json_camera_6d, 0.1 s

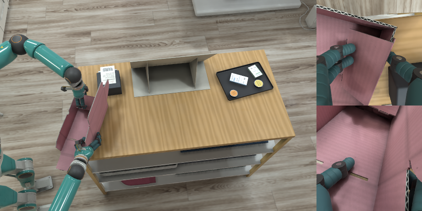R -337 160 1451, 6 -54 84, 96 -20 -19, 58, tips 0 -33 144, 12 47 146, -12 38 147. L -379 -28 1500, -2 44 90, 3 -90 44, 49, tips 0 34 146, 12 -30 146, -12 -34 146. Base. Camera 2203, 1 -47 -88
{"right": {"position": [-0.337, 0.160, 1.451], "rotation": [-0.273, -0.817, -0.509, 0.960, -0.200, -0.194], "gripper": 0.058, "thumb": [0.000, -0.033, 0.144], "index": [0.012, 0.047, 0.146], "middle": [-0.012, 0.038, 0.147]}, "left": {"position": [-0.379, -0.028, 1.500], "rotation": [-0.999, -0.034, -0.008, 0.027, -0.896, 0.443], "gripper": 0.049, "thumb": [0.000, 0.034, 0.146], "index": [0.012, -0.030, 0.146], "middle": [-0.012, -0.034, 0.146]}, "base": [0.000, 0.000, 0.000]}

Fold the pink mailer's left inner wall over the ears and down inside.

{"right": {"position": [-0.338, 0.168, 1.461], "rotation": [-0.276, -0.826, -0.492, 0.959, -0.206, -0.193], "gripper": 0.060, "thumb": [0.000, -0.038, 0.146], "index": [0.012, 0.041, 0.146], "middle": [-0.012, 0.038, 0.147]}, "left": {"position": [-0.384, -0.022, 1.517], "rotation": [-0.981, -0.185, 0.052, 0.192, -0.930, 0.314], "gripper": 0.036, "thumb": [0.000, 0.030, 0.146], "index": [0.012, -0.030, 0.146], "middle": [-0.012, -0.028, 0.147]}, "base": [0.000, 0.000, 0.000]}
